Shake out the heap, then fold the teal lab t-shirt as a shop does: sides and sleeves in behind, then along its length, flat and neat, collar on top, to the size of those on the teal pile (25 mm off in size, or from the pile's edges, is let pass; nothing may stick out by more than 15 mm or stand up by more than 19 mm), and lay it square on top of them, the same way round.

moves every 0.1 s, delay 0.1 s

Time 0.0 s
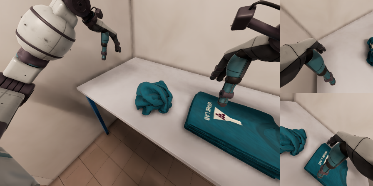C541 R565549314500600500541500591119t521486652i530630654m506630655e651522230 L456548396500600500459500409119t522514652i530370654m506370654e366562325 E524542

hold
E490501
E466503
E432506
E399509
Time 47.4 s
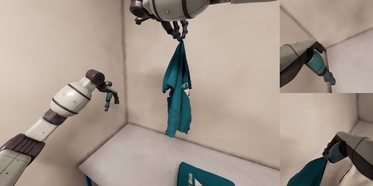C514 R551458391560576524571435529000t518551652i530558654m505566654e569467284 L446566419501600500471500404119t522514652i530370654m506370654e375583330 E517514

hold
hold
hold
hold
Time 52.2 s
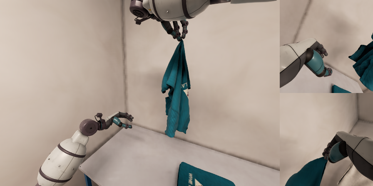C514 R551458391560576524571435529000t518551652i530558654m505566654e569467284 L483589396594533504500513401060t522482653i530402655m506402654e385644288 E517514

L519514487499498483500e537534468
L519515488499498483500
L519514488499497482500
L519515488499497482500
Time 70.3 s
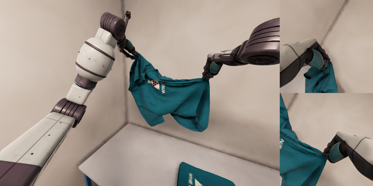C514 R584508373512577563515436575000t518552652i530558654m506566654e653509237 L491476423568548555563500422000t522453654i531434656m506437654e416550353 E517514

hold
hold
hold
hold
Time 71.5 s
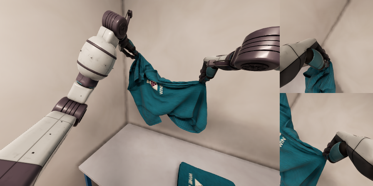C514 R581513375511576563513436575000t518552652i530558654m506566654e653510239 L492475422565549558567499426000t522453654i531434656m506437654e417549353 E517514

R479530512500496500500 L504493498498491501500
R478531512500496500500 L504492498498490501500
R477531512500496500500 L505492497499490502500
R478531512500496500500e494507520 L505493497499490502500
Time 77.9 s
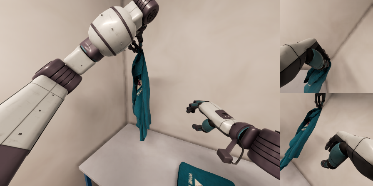C514 R562556351492563578493422562051t522522654i530593654m506593655e662574232 L496465420531556576593500462000t522452654i531434656m506437655e420509345 E517514

hold
hold
hold
hold
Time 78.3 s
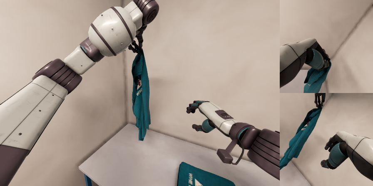C514 R562556351492563578493422562051t522522654i530593654m506593655e662575231 L496466420531556576593500462000t522452654i531434656m506437655e420509345 E517514

hold
R500500499
hold
hold
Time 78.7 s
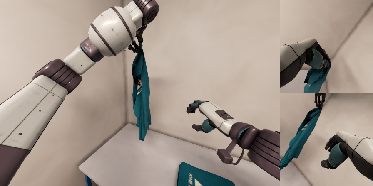C514 R562556351492563578493422562051t522522654i530593654m506593655e662575231 L496465420531556576593500462000t522452654i531434656m506437655e420509345 E517514

hold
hold
hold
hold
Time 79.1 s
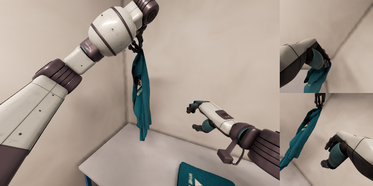C514 R562556351492563578493422562051t522522654i530593654m506593655e662575231 L496466420531556576593500462000t522452654i531434656m506437655e420509345 E517514

hold
hold
hold
hold
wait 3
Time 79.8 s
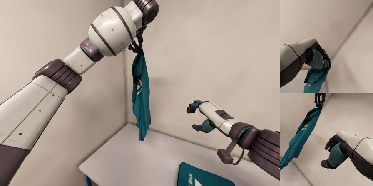C514 R562556351492563578493422562051t522522654i530593654m506593655e662575231 L496466420531556576593500462000t522452654i531434656m506437655e420509345 E517514

hold
hold
hold
hold
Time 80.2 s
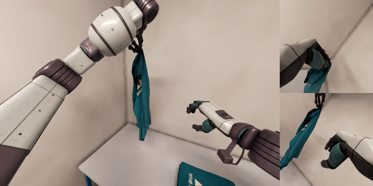C514 R562556351492563578493422562051t522522654i530593654m506593655e662575231 L496466420531556576593500462000t522452654i531434656m506437655e420509345 E517514

hold
Le496495497
Le492486492
Le487480487
Le487475484
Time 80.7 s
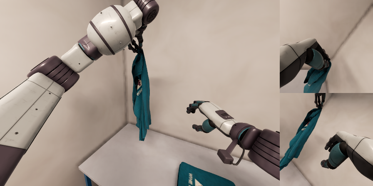C514 R561556351492563578493422562051t522522654i530593654m506593655e662575231 L496466420531556577593500462000t522452654i531434656m506437655e419506343 E517514

Le487475483
Le488476483
L500500500e490475482
Le492477483
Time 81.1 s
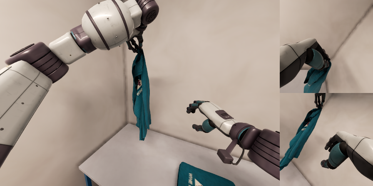C514 R562556351492563578493422562051t522522654i530593654m506593655e662574231 L496465420531556577593500462000t522452654i531434656m506437655e414496337 E517514

Le493475481
Le494476481
Le495475480
Re499498500 Le497474478
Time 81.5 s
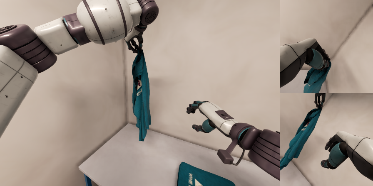C514 R561556351492563578493422562051t522522654i530593654m506593655e662575231 L496466420531556577593500462000t522452654i531434656m506437655e411486329 E517514

Le498474477
L500502500e501476479
Le502475477
L500498499500501501500e500479479
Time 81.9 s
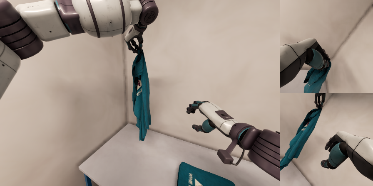C514 R561556351492563578493422562051t522522654i530593654m506593655e662575231 L496466420531556577593500462000t522452654i531434656m506437655e410476320 E517514

L499500498502503502500e496490488
L499500498504505504500
L498503499505508506500
L499501499506511508500
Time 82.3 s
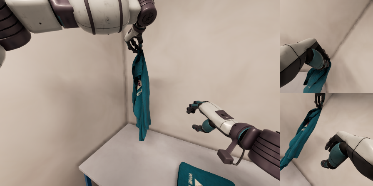C514 R561556351492563578493422562051t522522654i530593654m506593655e662574231 L496466420533555577591505458000t522452654i531434656m506437655e408471315 E517514

L499501498508513509500
L499502497508514510500
L499501497509514510500e473510494
L500501497509514510500
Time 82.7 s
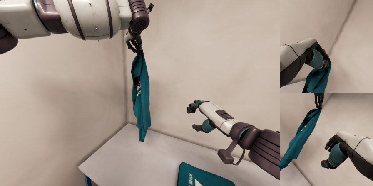C514 R561556351492563578493422562051t522522654i530593654m506593655e662574231 L496466419539552576580522444000t522452654i531434656m506437655e399475313 E517514

L500502497509514510500
L500504498508514510500
L499502499509515510500e474515495
L499501498509515510500
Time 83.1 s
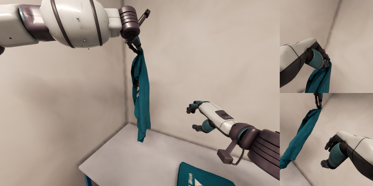C514 R562556351492563578493422562051t522522654i530593654m506593655e662575231 L496467418546549574563541434000t522452654i531434656m506437655e389480312 E517514

L499501497509514509500
L499502497508514509500
L500502498508515510500
L499501499509515510500e479516495
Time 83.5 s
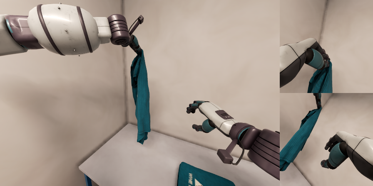C514 R562556351492563578493422562051t522522654i530593654m506593655e662574231 L497468417553547570542557429000t522452654i531434656m506437654e380486311 E517514

L499502499509514510500
L499501498509514510500
L500501498509515510500m501511494
L500501498508515509500
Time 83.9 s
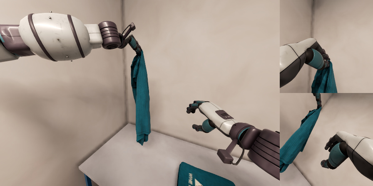C514 R562556351492563578493422562051t522522654i530593654m506593655e662574231 L497469416559548565518571432000t522452654i531434656m506437654e373492309 E517514

L500501499508514509500e490507495
L500501499508514510500
L500501499508515510500
L500500498509515510500
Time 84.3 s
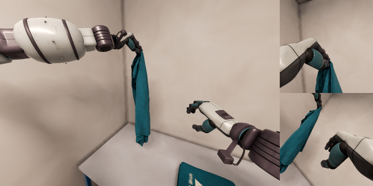C514 R561556351492563578493422562051t522522654i530593654m506593655e662574231 L497470415564550558493579439000t523453654i531434656m506438654e369494307 E517514

L500501499509515510500
L500499499508513508500e512463477
L499495500507509505500
L500498498504506505500e511476486
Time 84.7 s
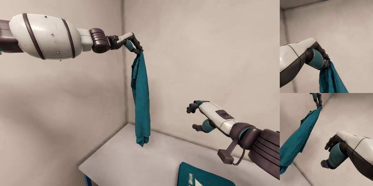C514 R562556351492563578493422562051t522522654i530593654m506593655e662574231 L497470414569551552473584453000t523453654i531434656m506438654e370487301 E517514

L500504500502506505500e508487494
L500503500502506506500e506492497
L499502501504507506500
L500500499507510507500
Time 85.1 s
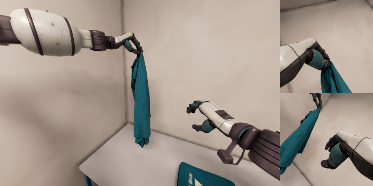C514 R561556351492563578493422562051t522522654i530593654m506593655e662574231 L497470414569554548463583459000t523453654i531434656m506438654e373480298 E517514

L501500497509513507500e499512513
L502502495512514505500e493527522
L501503495513513503500e488539526
L499503496514513501500e490542528
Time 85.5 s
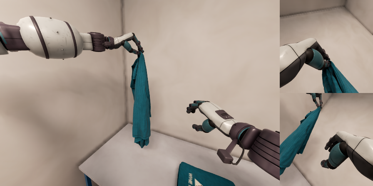C514 R562556351492562578493422562051t522522654i530593654m506593655e662574232 L498471413572554544450584480000t523453654i531434656m506438654e373486303 E517514

L499503496514514501500e494540527
L500501495515514501500e498534524
L501501495514514501500
L502501494514514500500
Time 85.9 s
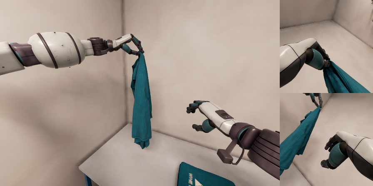C514 R562556351492563578493422562051t522522654i530593654m506593655e662574231 L499472411578547541446584506000t524453654i531433656m506439654e370501313 E517514

L502502494514514500500
L501503495514513501500
L501502496514513501500
L501501496514514501500
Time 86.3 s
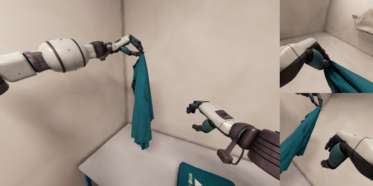C514 R562556351492563578493422562051t522522654i530593654m506593655e662574231 L499473408584541535448579533000t524452654i531433656m506439654e373508320 E517514

L502502496514514501500
L502502496514514502500
L503501495514514502500
L502500495514513501500
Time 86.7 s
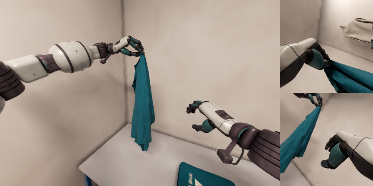C514 R562556351492563578493422562051t522522654i530593654m506593655e662574231 L500474406589537526455568557000t524452654i531433656m506439654e379510326 E517514

L503501495514513501500
L502501496514513502500
L503502496514514502500
L503501496515514502500e527492511
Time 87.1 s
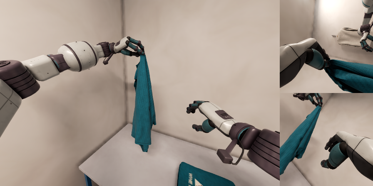C514 R562556351492563578493422562051t522522654i530593654m506593655e662574231 L500474404592534517466554577000t524452654i531433656m506439654e388510332 E517514

L503501496514513502500
L503500495514513502500
L503500495514513502500
L503501495514513502500
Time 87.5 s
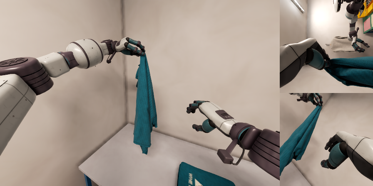C514 R561556351492563578493422562051t522522654i530593654m506593655e662574231 L501475401594534506481536592000t524452654i531433656m506439653e398507336 E517514

L503500495514513502500
L503500495515513502500
L503500496514513502500
L503500496513512502500
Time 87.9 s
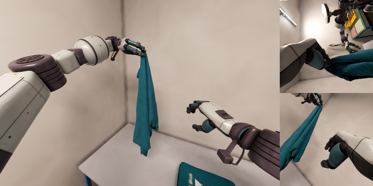C514 R562556351492563578493422562051t522522654i530593654m506593655e662574231 L502476399593536496498515599000t525452654i531433656m506440653e409504339 E517514

L503500496511510501500
L502499496508508501500
L501499498505505501500
L501499499
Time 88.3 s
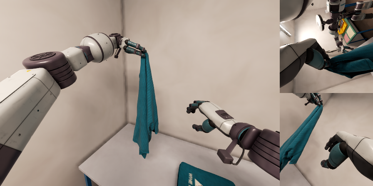C514 R561556351492563578493422562051t522522654i530593654m506593655e662574231 L502476398592539489511502599000t525452654i531433656m506440653e419501341 E517514

L500499499501501500500
hold
L500499500
hold
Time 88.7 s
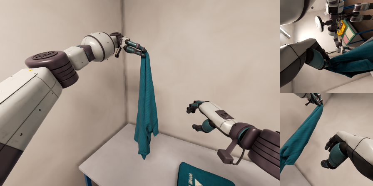C514 R562556351492563578493422562051t522522654i530593654m506593655e662574231 L502476397591539488512501599000t525452654i531433656m506440653e421501341 E517514

hold
hold
hold
hold
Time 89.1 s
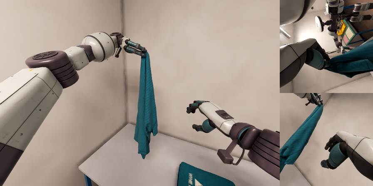C514 R562556351492563578493422562051t522522654i530593654m506593655e662574231 L503476397591539488512501599000t525452654i531433656m506440653e421501341 E517514

hold
hold
hold
hold
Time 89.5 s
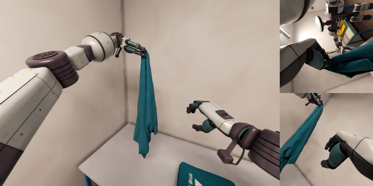C514 R562556351492563578493422562051t522522654i530593654m506593655e662574231 L503476397591539488512501599000t525452654i531433656m506440653e421501341 E517514

hold
hold
hold
hold
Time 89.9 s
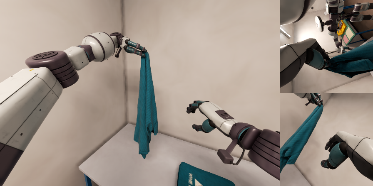C514 R562556351492563578493422562051t522522654i530593654m506593655e662574231 L503476397591539488512501599000t525452654i531433656m506440653e421501341 E517514

hold
hold
hold
hold
hold
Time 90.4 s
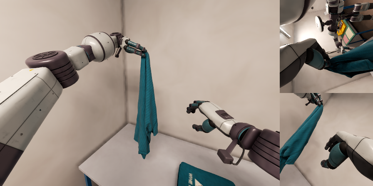C514 R562556351492563578493422562051t522522654i530593654m506593655e662574231 L503476397591539488512501599000t525452654i531433656m506440653e421501341 E517514

hold
hold
hold
hold
